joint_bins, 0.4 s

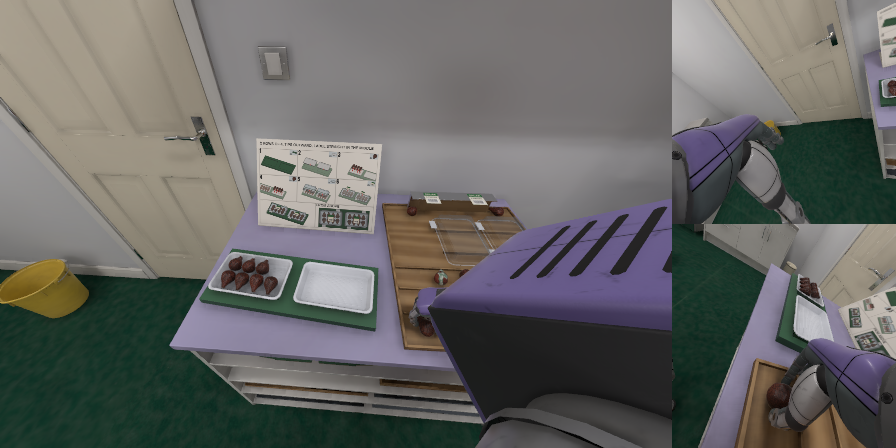R joints -31 33 35 125 69 -60 -44, 215 -360 813, -6 -4 -100, 84 54 -8, 21, tips 15 22 124, 15 72 126, 6 43 74, -10 40 66. L joints 24 68 50 114 79 -109 7, 349 471 1181, 0 0 -100, -100 0 0, 96, tips 15 12 123, 21 -106 124, 4 -106 125, -13 -107 122. Torso joints 465. Base. Head -34 42. Camera 139 -47 1359, 61 -42 -68, -56 -83 0

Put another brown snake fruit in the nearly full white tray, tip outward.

128 128 128 128 128 128 128 12 129 134 126 129 123 126 128 128 126 128 128 126 128 128 128 128 128 128 128 255 128 128 128 128 128 128 128 128 128 128 128 128 128 128 128 128 128 128
